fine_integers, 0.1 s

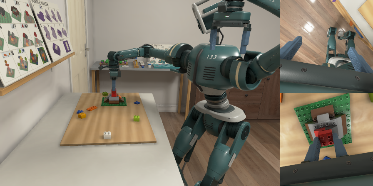R 354 -492 905, 1 0 -100, -48 -88 0, 30. L 325 273 1236, 0 0 -100, 0 -100 0, 110. Base. Camera 1038 750 1310, -56 -78 -29, -82 58 3
35367,-49167,90531,-30390,7831,-99,3034,32528,27281,123609,31414,-7,-7,11000,0,0,0

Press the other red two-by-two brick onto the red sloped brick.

35366,-49167,89631,-30387,7835,-116,1733,32516,27281,123612,31414,-6,-5,11000,2,-1,-1
